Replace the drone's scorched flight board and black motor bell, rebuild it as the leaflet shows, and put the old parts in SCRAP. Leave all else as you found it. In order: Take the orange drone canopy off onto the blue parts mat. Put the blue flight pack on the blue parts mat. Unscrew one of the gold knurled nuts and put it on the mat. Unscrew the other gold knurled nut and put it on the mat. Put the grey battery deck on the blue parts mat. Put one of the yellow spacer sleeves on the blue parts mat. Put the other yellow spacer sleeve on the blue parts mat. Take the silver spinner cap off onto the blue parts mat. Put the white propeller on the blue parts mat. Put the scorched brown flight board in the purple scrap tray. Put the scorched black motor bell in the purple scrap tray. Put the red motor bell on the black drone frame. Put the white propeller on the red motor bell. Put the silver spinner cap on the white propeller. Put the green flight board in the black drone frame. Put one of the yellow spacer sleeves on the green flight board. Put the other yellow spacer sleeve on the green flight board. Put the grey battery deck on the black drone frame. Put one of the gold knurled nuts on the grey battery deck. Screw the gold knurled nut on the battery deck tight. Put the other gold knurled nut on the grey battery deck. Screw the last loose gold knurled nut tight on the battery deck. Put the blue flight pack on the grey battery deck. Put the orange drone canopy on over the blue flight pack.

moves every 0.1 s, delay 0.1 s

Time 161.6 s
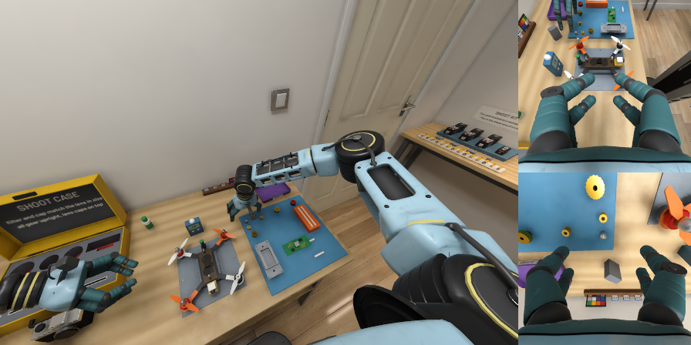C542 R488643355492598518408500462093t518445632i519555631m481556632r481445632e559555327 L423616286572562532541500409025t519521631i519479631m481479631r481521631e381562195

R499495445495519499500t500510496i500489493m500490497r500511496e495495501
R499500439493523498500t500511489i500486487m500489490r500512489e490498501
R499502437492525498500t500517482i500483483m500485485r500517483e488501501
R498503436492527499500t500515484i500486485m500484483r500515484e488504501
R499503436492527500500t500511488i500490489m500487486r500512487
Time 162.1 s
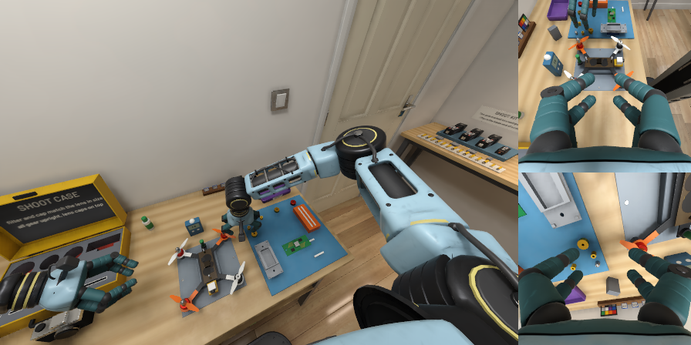C541 R487640332499599513401500490056t519463622i519535621m481539624r481462623e558553328 L423616286572562532541500409025t519521631i519479631m481479631r481521631e381562195

R499504436492525501500t500509494i500492494m500491491r500509492
R500504439493523501500t500504497i500493496m500492494r500508495
R500508445494519501500t500503499i500497499m500498498r500502498
R499511455495515501500t500502500i500497499m500497499r500502499
R500514471497510501500t500502499i500498499m500498499r500502499
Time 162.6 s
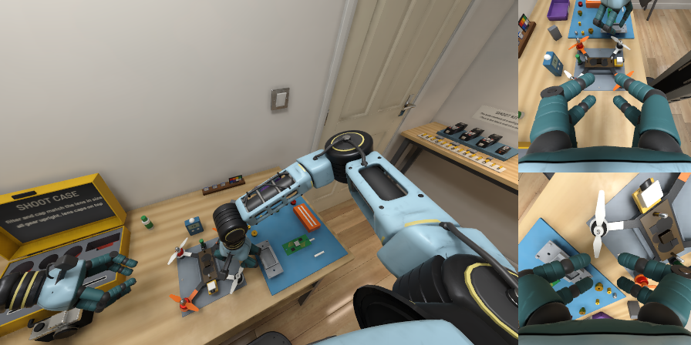C541 R486641305501600503404500527030t519477609i519522609m481524610r481477609e552556328 L423616287572562532541500409025t519521631i519479631m481479631r481521631e381562195

R501515485498506501500t500504497i500493496m500493496r500507496
R501511494t500502498i500497498m500497498r500503498
R501506498499501500500t500500501i500501501m500500501r500500501
Ri500503502r500498502e498498500
hold
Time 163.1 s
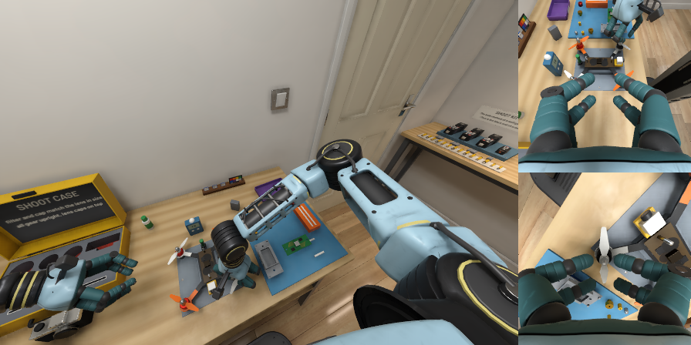C541 R486646298500600500407500536022t519480608i519518607m481520607r481481607e550561327 L423616287572562532541500409025t519521631i519479631m481479631r481521631e381562195

hold
R502508500
R503516501
R503520501
R502518500
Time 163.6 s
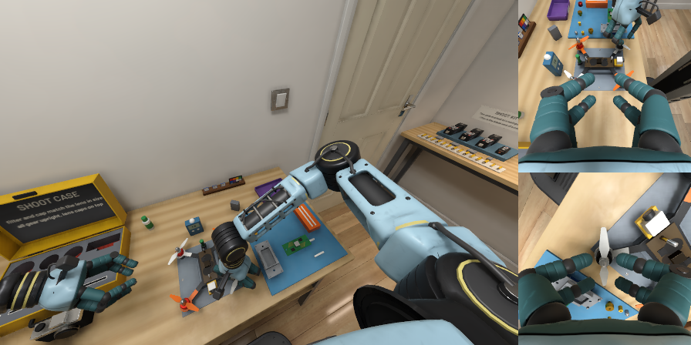C541 R486649298500600500407501536026t519479609i519521609m481521609r481479609e549562327 L423616287572562532541500409025t519521631i519479631m481479631r481521631e381562195

R501512499501500501500
hold
hold
hold
hold
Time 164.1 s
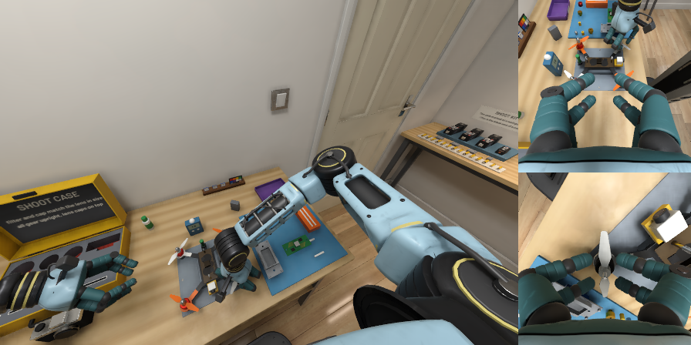C541 R486654298500600500407500536026t519479609i519521609m481521609r481479609e549565327 L423616287572562532541500409025t519521631i519479631m481479631r481521631e381562195

hold
R502499500
hold
hold
R501499500
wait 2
Rt500505500i500495500m500495500r500505500
hold
Rt500505500i500495500m500495500r500505500
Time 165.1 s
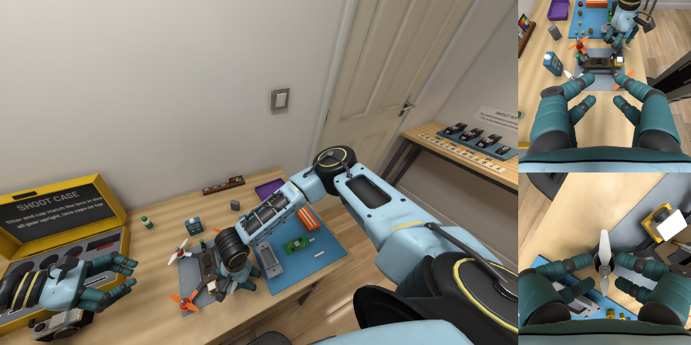C541 R487654298500600500407500536024t519480609i519520609m481521609r481480609e549565327 L423616287572562532541500409025t519521631i519479631m481479631r481521631e381562195

Rt500505500i500495500m500495500r500505500
Rt500505500i500495500m500495500r500505500
Rt500505500i500495500m500495500r500505500
Rt500505500i500495500m500495500r500505500
Rt500501500i500499500m500499500r500501500
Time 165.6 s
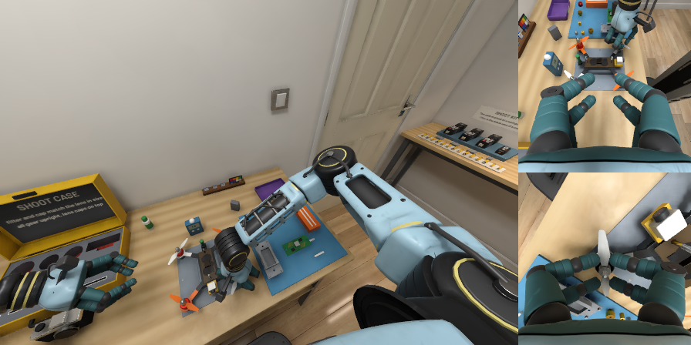C541 R487654298500600500407500536009t519488609i519513609m481513609r481487609e549565327 L423616287572562532541500409025t519521631i519479631m481479631r481521631e381562195

Rt500501498i500498498m500498498r500502498
Rt500501498i500496497m500497497r500503497
R501497500
R501490500t500502499i500496498m500496498r500504498
R502483500
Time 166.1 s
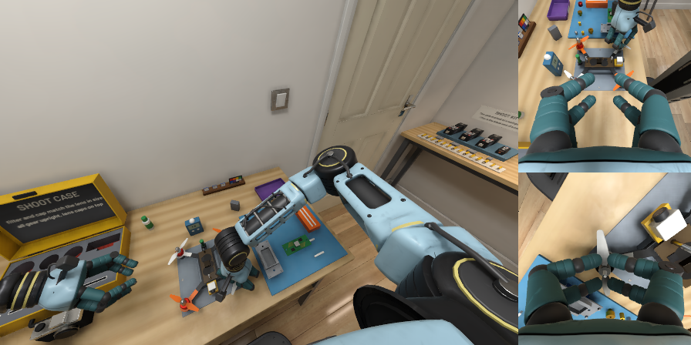C541 R487654298500600500407500536005t519490608i519511608m481511608r481489608e549565327 L423616287572562532541500409025t519521631i519479631m481479631r481521631e381562195

R502479499
R504478504500498500500t500503499
R508478511500495500500e512483502
R516485524500491500500
R524496536500486500500
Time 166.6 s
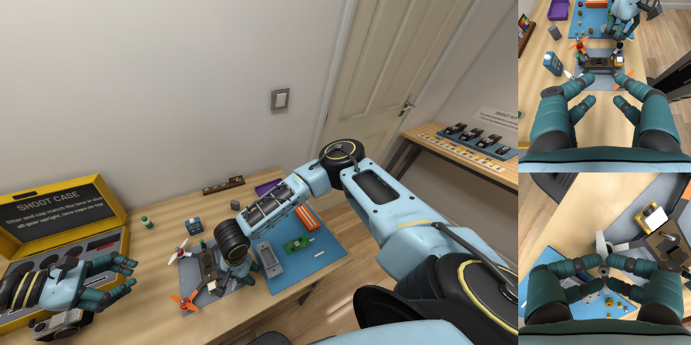C541 R487645300499600500406499534004t519490609i519509608m481510608r481491607e552560328 L423616287572562532541500409025t519521631i519479631m481479631r481521631e381562195

R530506546500482500500
R533512551500478500500
R534515554501475499500
R534516554501473499500
R534516554501472499500e522500495
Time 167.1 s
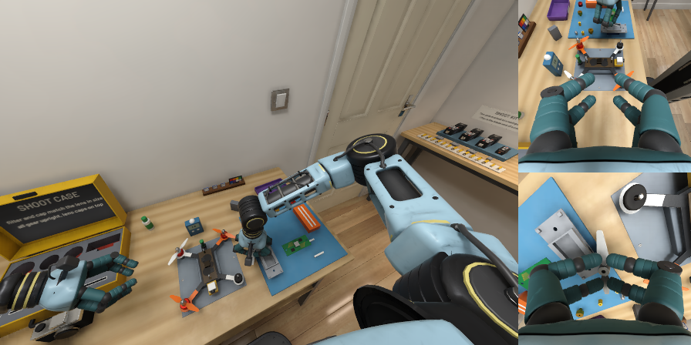C542 R499648319499600500400499507004t519490609i519509608m481510608r481491607e567557327 L423617287572562532541500409025t519521631i519479631m481479631r481521631e381562195

R535516554501473500500e519500495
R533517552501475500500e514501496
R531518548501479500500
R524520537501484500500
R517521525501489500500
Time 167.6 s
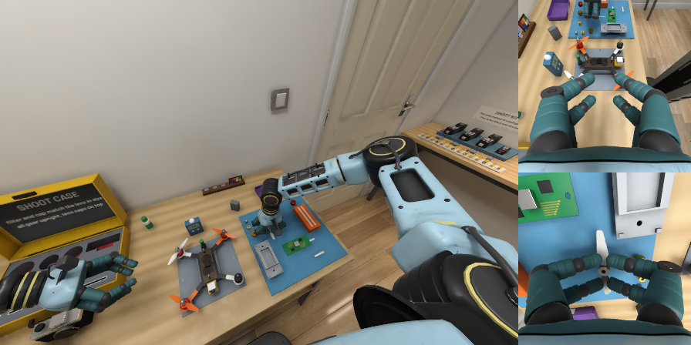C542 R513655342499600500405499468004t519490609i519509608m481510608r481491607e575558324 L423616286572562532541500409025t519521631i519479631m481479631r481521631e381562195

R509520513
R504517505
R501512500
R500506499
hold
